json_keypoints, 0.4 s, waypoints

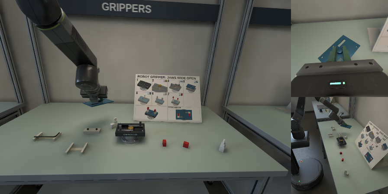R 650 -30 159, 77 13 -63, 15 -99 -2, 19. Base. Camera -1 -278 396, 95 0 -32, 1 -100 4
{"arm": {"points": [558.3, -45.2, 234.4, 647.5, -10.5, 159.5, 653.2, -48.9, 158.5]}, "base": [0.0, 0.0, 0.000]}

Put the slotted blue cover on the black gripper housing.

{"arm": {"points": [493.4, -75.5, 242.6, 587.6, -95.8, 170.4, 581.0, -114.9, 169.9]}, "base": [-0.2, 0.2, 0.000]}
